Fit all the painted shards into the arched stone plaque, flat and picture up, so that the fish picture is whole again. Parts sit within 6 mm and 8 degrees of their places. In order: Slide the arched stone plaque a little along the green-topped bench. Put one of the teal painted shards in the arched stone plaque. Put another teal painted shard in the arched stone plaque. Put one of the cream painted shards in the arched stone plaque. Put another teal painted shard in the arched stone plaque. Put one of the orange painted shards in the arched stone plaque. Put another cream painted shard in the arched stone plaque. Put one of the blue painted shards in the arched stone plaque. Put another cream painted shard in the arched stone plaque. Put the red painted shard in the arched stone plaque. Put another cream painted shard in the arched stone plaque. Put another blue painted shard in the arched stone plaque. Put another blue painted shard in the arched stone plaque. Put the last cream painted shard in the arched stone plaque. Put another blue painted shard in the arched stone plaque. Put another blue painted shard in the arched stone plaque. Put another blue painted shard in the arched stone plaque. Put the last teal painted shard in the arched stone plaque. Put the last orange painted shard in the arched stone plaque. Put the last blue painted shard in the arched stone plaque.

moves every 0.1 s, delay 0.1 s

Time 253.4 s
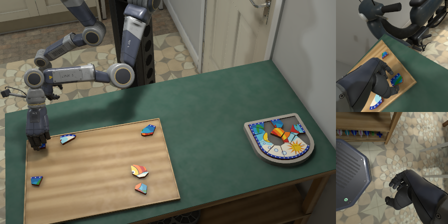C547 R354857620527583549460556428031t515523624i521570625m504570625r488570622l472573609e414762617 L379780477500600500494500600022t515479624i515428625m506456574r490460566l478461560e452744527

L501503501t500495500i500505500
Lt500495499i500504499m500500499r500500499l500500499
L501500500t500498500i500502500m499500500r500500499l501500500
Lt500497500i500504500m499500500r500499500
Li500503501
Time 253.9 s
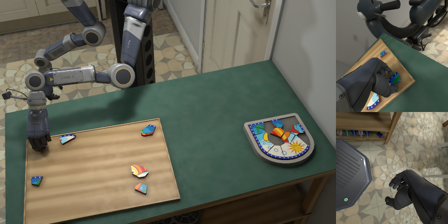C547 R354857620527583549460556428031t515523624i521570625m504570625r488570622l472573609e414762617 L379782477499600500494500600015t515474624i515433625m506456574r490460566l479461559e452745527

Lt499500500i500501500
Lt500496499i500504499m501500499r500500499l500500499
Lt501491498i501508497m501500497r500500497l500500497
L500499501t501490497i501510497
L500495501t501489497i501510497m500500497r500500497l501500497
L501489501t501493499i501506499m500500497r500500497
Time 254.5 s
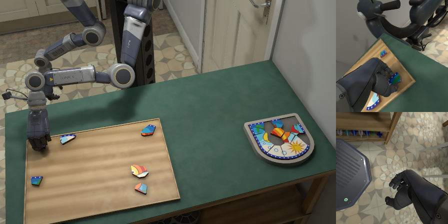C547 R354857620527583549460556428031t515523624i521570625m504570625r488570622l472573609e414762617 L379782477500600500494500600012t515473624i515435625m507456572r490459564l479460557e452745527

L501484501t500496500i500504500m500500497l500500498
L502482501m500500497r500500497l500500498
L507482501500499500500m500500497r500499498l500499498
L516485501500497500500l500499499
L531489502500494500500
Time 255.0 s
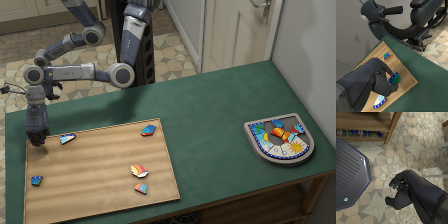C547 R354857620527583549460556428031t515523624i521570625m504570625r488570622l472573609e414762617 L380774477499600500494500600013t515473624i515434626m507456567r490459560l479460554e452744526

L546494503500491499500e527512502
L556497503500489499500m500500501e534515506
L561499503500488500500t500494498i501506498m500499500
L563499504500488500500t501492498i502507498m500499499r499499499l500500499
L563500504501488499500t501491498i502508498m500499498r499499498l500499498
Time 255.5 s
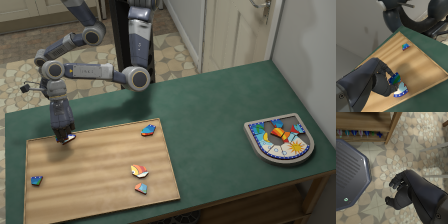C547 R354857620527583549460556428031t515523624i521570625m504570625r488570622l472573609e414762617 L405771478499600499477501597013t515473624i515434626m507456566r490459559l479459554e467751529

L563500504501488499500t501490498i502509498m500500498
L564500504500487499500i501511497m500500498r500499498e530514522
L564500505500487499500l500500499
L563500505500488499500
L562500505500488500500t501490497i501510497r500500499
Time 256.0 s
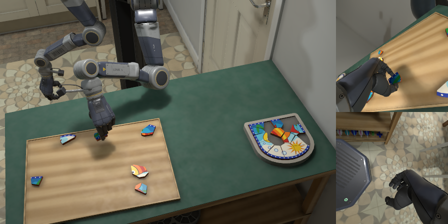C547 R354857620527583549460556428031t515523624i521570625m504570625r488570622l472573609e414762617 L439771480500600500455500589012t515472624i515434625m507455563r490457557l478458552e483760542

L563499505500487500500
L563499506500487499500e513508525
L562500506500488499500e511506523
L562500506500488499500
L562499507500488499500
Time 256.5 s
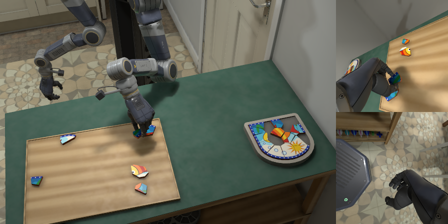C547 R354857620527583549460556428031t515523624i521570625m504570625r488570622l472573609e414763617 L473771483500600500436500577012t515472624i515435625m507455563r490457556l478459551e491765557

L563499508500488499500
L562499508500488500500
L562499508500487500500
L562499508500487499500e511497504
L562499509500488499500e514496502
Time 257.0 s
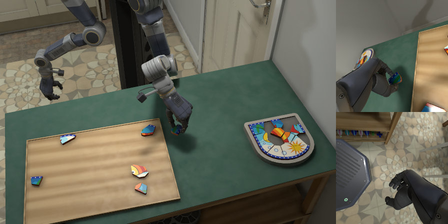C547 R354857620527583549460556428031t515523624i521570625m504570625r488570622l472573609e414762617 L507771486499600500420500560012t515472624i515435625m507455563r490457556l478459551e493767565

L562499509500488499500e514496500
L561499510500488500500t501491498i502509498m500500499e515495498
L561499510500488500500t501490498i502510498e517493497
L562499510500488499500e519492496
L562499510499488499500i501510497e520490495
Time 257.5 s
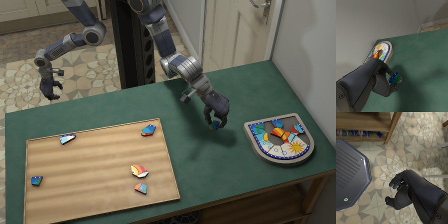C547 R354857620527583549460556428031t515523624i521570625m504570625r488570622l472573609e414762617 L541771491499600501408499540012t515472624i516434625m507455563r490457556l478459551e502764564

L561499511499487499500e522488494
L561498512500487499500
L561498512500488499500
L561499511500488499500
L561500511499488499500
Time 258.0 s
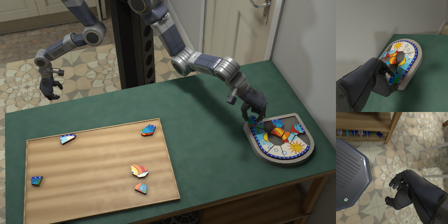C547 R354857620527583549460556428031t515523624i521570625m504570625r488570622l472573609e414762617 L575771496500600501402500518012t515472624i515435625m507455562r490457556l478459551e514757561

L560501511499488499500
L557502511500488500500e527472491
L551502510500490499500
L538501508500493499500
L523501505500495499500
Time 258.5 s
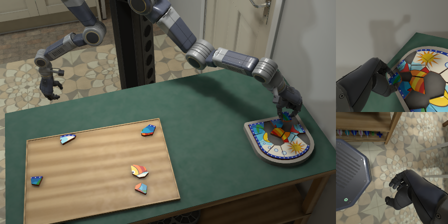C547 R354856620527583549460556428031t515523624i521570625m504570625r488570622l472573609e414763617 L607773502499600501400499496012t515472624i515435625m507455562r490457556l478459551e528743555

L511500502
L504500501t501491498i501508498
Lt501495499i501504499m500500501
Lt501496499i501503499m500500502r500500501l501500501
Lm500500503r500501502l501501502
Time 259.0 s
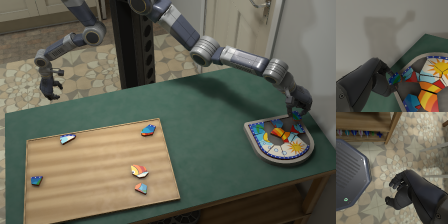C547 R354857620527583549460556428031t515523624i521570625m504570625r488570622l472573609e414763617 L614774503500600501400500492013t515473624i515434625m507455563r490457556l478459551e531739553

Lt500496499r500501502
Lm500501502
hold
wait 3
L498498501
hold
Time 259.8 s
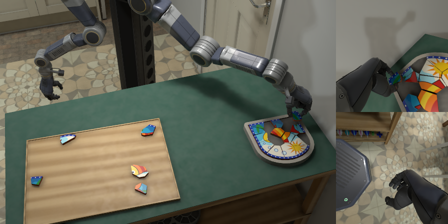C547 R354856620527583549460556428031t515523624i521570625m504570625r488570622l472573609e414763617 L614774503500600501400500492013t515473624i516434625m507456566r490458558l479460553e531739553

hold
hold
L499501501499499500500
L498502501499498500500
L498502501499498500500
L498503501500498500500
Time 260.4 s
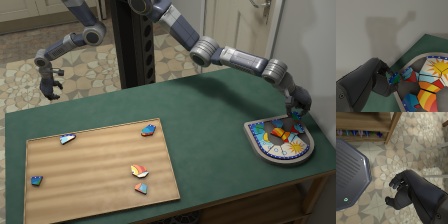C547 R354856620527583549460556428031t515523624i521570625m504570625r488570622l472573609e414763617 L613774503500600500400500491013t515473624i516434625m507456566r490458558l479460553e530739554

L498504501
L499504501
L500504501
L500505501
L499505501
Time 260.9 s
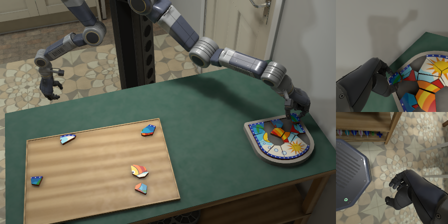C547 R354856620527583549460556428031t515523624i521570625m504570625r488570622l472573609e414763617 L613777503500600500401500489013t515473624i516434625m507456566r490458558l479460553e530740553

L499503501t501497499i500503499r500500501l500500501
Lt500499500i500501500r500500501
Lt500501500i500499500r500500499l500500499
Lt500502500i500498500r500500499l500500499
Lt500503500i500497500
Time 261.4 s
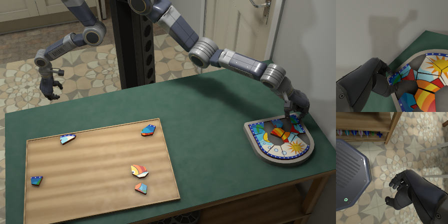C547 R354857620527583549460556428031t515523624i521570625m504570625r488570622l472573609e414763617 L613778503500600500401500489014t515474624i516433625m507456566r490458559l478460553e529740553

hold
Lt500503500m500500504r500501503l500500503
Li500499500m500500506r500502503
Li500499500m499500506r500502504l500501502
Lr500501503l500500502
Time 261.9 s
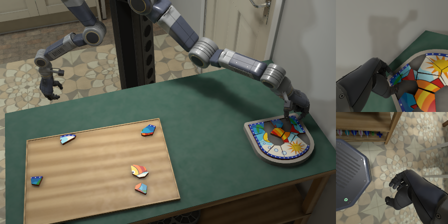C547 R354857620527583549460556428031t515523624i521570625m504570625r488570622l472573609e414763617 L613778503500600500401500489019t515477624i515430625m507457570r490460561l478460555e529740553

Lm500500502
Lr500500502l501500502
Lm500500501r500500502
Ll500500502
L500496501r500499501l500500502
L500493501r500499501
L499490501
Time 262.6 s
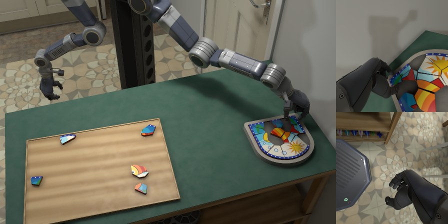C547 R354857620527583549460556428031t515523624i521570625m504570625r488570622l472573609e414763617 L613778503500600500401500489020t515478624i516429625m506457574r490460565l478460559e529740553

L498489501t500504500i500496500l501501500
L493488499499501500500
L484488497499503500500
L469491493500506500500
L456494489501509500500
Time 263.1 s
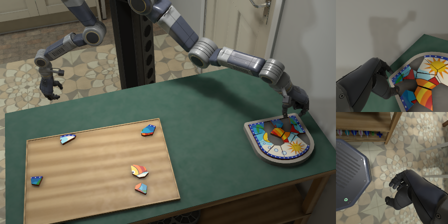C547 R354856620527583549460556428031t515523624i521570625m504570625r488570622l472573609e414763617 L610772502500600499400500491025t515481624i516425625m506457574r490460566l479461559e529741554

L447497486501512500500
L442499485500513500500e478523510
L439500485500513501500
L438500484500513501500
L438500483500514501500
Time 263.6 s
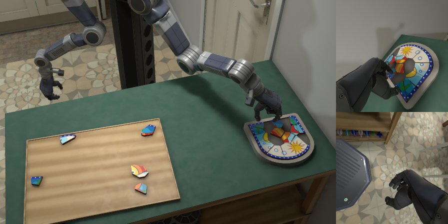C547 R354856620527583550460556428031t515523624i521570625m504570625r488570622l472573609e414762617 L582771495501600500401501512026t515481624i516425625m506457574r490460566l479461559e517754558

L438500484500514501500
L438499484500513501500
L439499484500513500500e485508502
L439500484500513500500e488506501
L439500484500513501500
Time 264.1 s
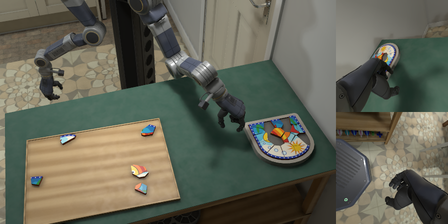C547 R354857620527583550460556428031t515523624i521570625m504570625r488570622l472573609e414762617 L548771485501600500407501536026t515481624i516425625m506457574r490460566l479461559e506761560

L439499484500513501500
L439499484500513501500
L440499485500513500500
L440499485500513500500
L439499485500513501500e495497486
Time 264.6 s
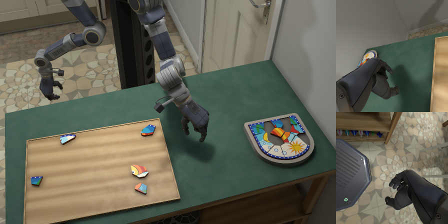C547 R354857620527583550460556428031t515523624i521570625m504570625r488570622l472573609e414762617 L515771476500600500418500558026t515481624i516425625m506457574r490460566l479461559e499763557

L439499484500513501500e496495483
L440500484500513500500e493494480
L440499484500513500500e491493478
L439499484500513501500e490491476
L439499484500513501500
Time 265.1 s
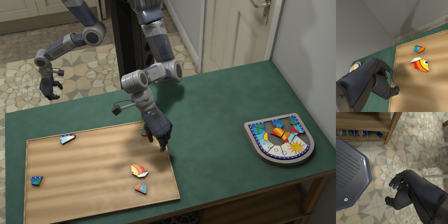C547 R354857620527583550460556428031t515523624i521570625m504570625r488570622l472573609e414762617 L482771467500600500435500576026t515481624i516425625m506457574r490460566l479461559e495760547

L439499484499514501500
L439499485499514500500
L440499485500513500500
L440498484500513501500
L439498484499513501500e476481475
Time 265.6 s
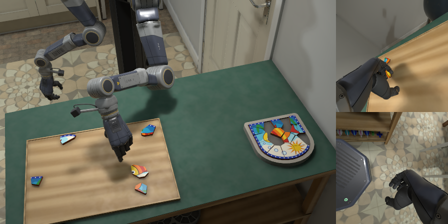C547 R354857620527583550460556428031t515523624i521570625m504570625r488570622l472573609e414762617 L449771458501600501456500590026t515481624i516425625m506457574r490460566l479461559e486754533

L440499484499513501500e474480476
L440499484499513501500e470479479
L440499484499513501500e466478481
L440500484499513500500e463475484
L440501484500513500500
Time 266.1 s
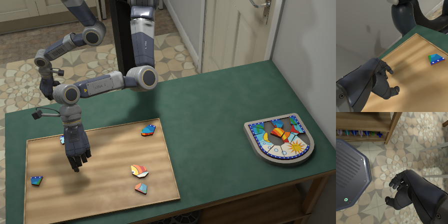C547 R354857620527583549460556428031t515523624i521570625m504570625r488570622l472573609e414762617 L415771448500600500479500598026t515481624i516425625m506457574r490460566l479461559e470742521

L443502485500512501500
L450502487499511501500
L464502490499509501500
L478502494499506501500
L490501497
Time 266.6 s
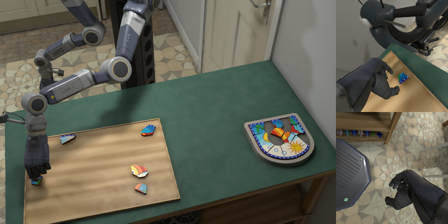C547 R354857620527583549460556428031t515523624i521570625m504570625r488570622l472573609e414762617 L387773441500600501500499600026t515481624i516425625m506457574r490460566l479461559e449728517

L497500499
hold
hold
hold
hold
hold
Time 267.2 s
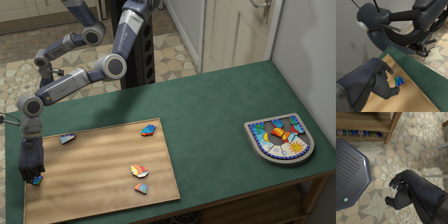C547 R354857620527583549460556428031t515523624i521570625m504570625r488570622l472573609e414762617 L384773440499600500502500600026t515481624i516425625m506457574r490460566l479461559e446726517

hold
hold
L502499501
hold
hold
L501499501
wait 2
L500501501
L500503501500501500500
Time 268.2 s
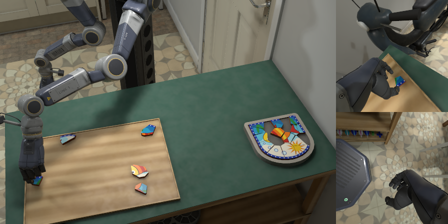C547 R354857620527583549460556428031t515523624i521570625m504570625r488570622l472573609e414762617 L384773439499600500502500600026t515481624i516425625m506457574r490460566l479461559e446726517

L500504501
L500505500
L500506500
L500507501500500499500
L500510502
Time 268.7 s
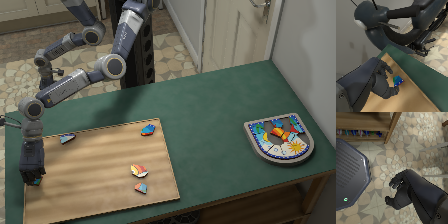C547 R354857620527583549460556428031t515523624i521570625m504570625r488570622l472573609e414762617 L384777439500600500503500600026t515481624i516425625m506457574r490460566l479461559e446727517

L500512501
L501511501
L501506501t500495500i500503500
L501503501t500488500i500511500
hold
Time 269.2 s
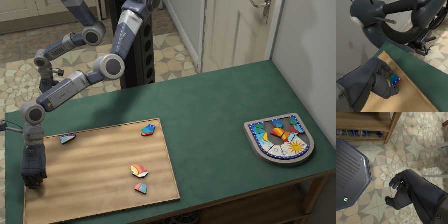C547 R354857620527583549460556428031t515523624i521570625m504570625r488570622l472573609e414762617 L384782439500600500503500600022t515479624i516427625m506457574r490460566l479461559e444727518

Lt500498500i500503500
Lt501495498i501506498m500500498r500500498l500499498
Lt501491497i501510497m500500497r500500497l500500497
Lm500500497
Lt501490498i501510498m500500497r500500497l501500498
Lt500490498m500500497r500500497l501499498
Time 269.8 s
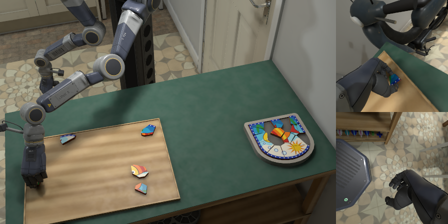C547 R354857620527583549460556428031t515523624i521570625m504570625r488570622l472573609e414762617 L384782439500600500503500600014t515473624i515432625m506457571r490460563l479461557e444727518

Lm500500497l501499498
L501495501m500500497r500500497l500500498
L501489501
L500484501t501491498m500500497r500499497l500500498
L501482502
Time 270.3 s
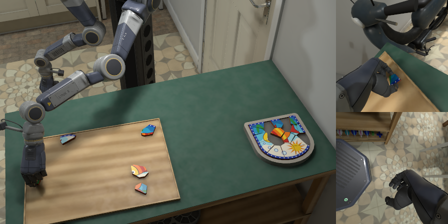C547 R354857620527583549460556428031t515523624i521570625m504570625r488570622l472573609e414762617 L384779439501600500503500600014t515473624i516432625m506457566r491460559l479460553e445727518

L508481503
L517484505m500499498r499499499l500499499
L532489509500499500500
L545493514e545526501
L556497516500499500500m500499499r500499499l500499499
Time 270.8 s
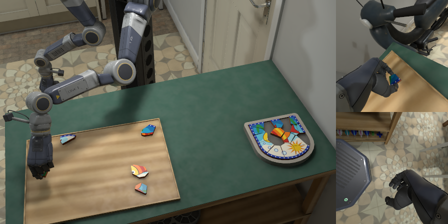C547 R354857620527583549460556428031t515523624i521570625m504570625r488570622l472573609e414762617 L394772442500600500502500600014t515473624i516432625m506456563r490458557l479459552e454732517

L561499518500499500500
L563500519500499500500
L563500519501498500500
L563500518
L563500518e536520528
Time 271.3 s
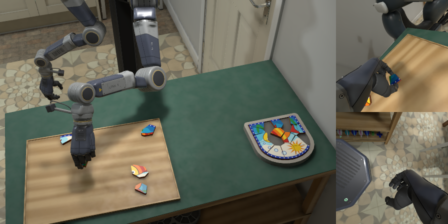C547 R354857620527583549460556428031t515523624i521570625m504570625r488570622l472573609e414762617 L427771451500600500500500600015t515473624i516432625m506455562r490458556l478458551e479748526

L563500519500499499500e532518531
L563500519500498499500e526517533
L562500518e521515534
L562500518501499500500e517513534
L562499519501498500500e513511532
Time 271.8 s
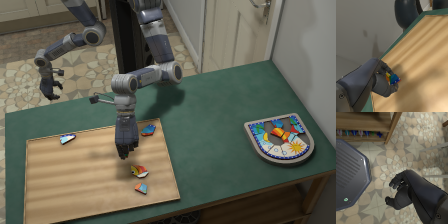C547 R354856620527583549460556428031t515523624i521570625m504570625r488570622l472573609e414762617 L461771461500600499498501600015t515473624i516432625m506455562r490458556l478458551e495758543

L562499519
L562499518500499499500
L562500518500499499500
L562500519500498500500
L562499519
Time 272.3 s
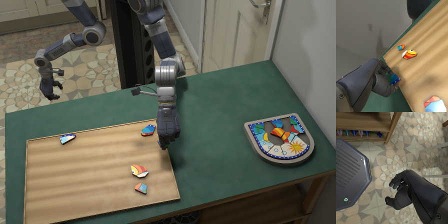C547 R354857620527583549460556428031t515523624i521570625m504570625r488570622l472573609e414762617 L495771471500600500495500600015t515473624i516432625m506455562r490458556l478458551e500763560

L562499518500499500500e512498513
L563499518500498499500
L563499519e510496504
L562499519501499500500e507496497
L561499519501499500500e509495493
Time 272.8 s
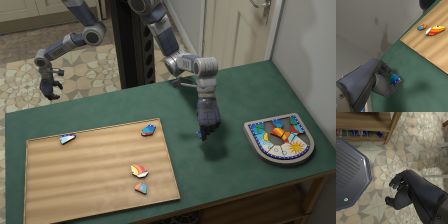C547 R354856620527583549460556428031t515523624i521570625m504570625r488570622l472573609e414762617 L529771480500600500492500600015t515473624i516432625m506455562r490458556l478458551e505763566

L561499519500498499500e511493491
L562499519e515490490
L562499519500499500500e519486489
L562499519500498500500e522483489
L561499518e524480489
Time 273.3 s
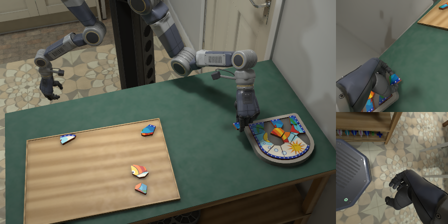C547 R354856620527583549460556428031t515523624i521570625m504570625r488570622l472573609e414762617 L563772490499600500490500599015t515473624i516432625m506455562r490458556l478458551e512758561

L561500518500499499500
L561501518500499499500
L558501518500498499500
L552501517
L538502513
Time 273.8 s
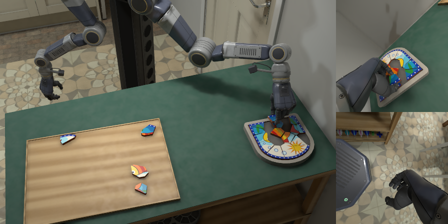C547 R354856620527583549460556428031t515523624i521570625m504570625r488570622l472573609e414762617 L596772499499600500487500599015t515473624i516432625m506455562r490458556l478458551e529743557

L524502508500499499500
L512501504
hold
L500499501
hold
hold
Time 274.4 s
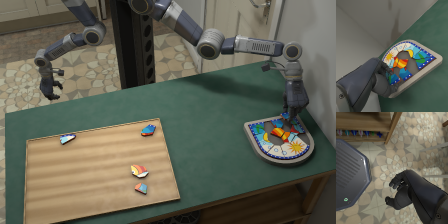C547 R354857620527583549460556428031t515523624i521570625m504570625r488570622l472573609e414762617 L606773502500600500486500599015t515473624i516432625m506455562r490458556l478458551e536733557

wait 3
L499499501499500500500
L498499501
L498499501
hold
hold
L498501501
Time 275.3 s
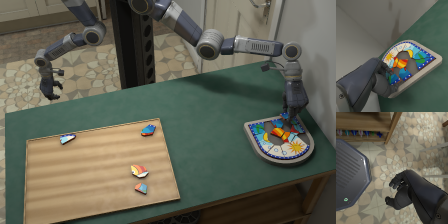C547 R354856620527583549460556428031t515523624i521570625m504570625r488570622l472573609e414762617 L605773502500600500486500599015t515473624i516432625m506455562r490458556l478458551e536734558

L498504501501500500500
L498506501
L499506501
L499507501
L499506501
